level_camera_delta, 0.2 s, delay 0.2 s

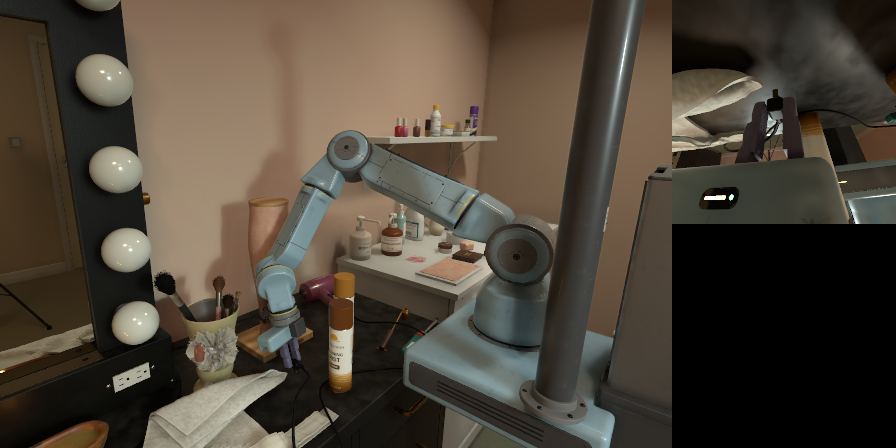R -92 507 782, 22 97 -8, 55 -6 83, 18. Base. Camera 555, 0 24 97, 100 -1 0

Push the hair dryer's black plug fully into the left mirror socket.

R500498497501501501482 B500500500
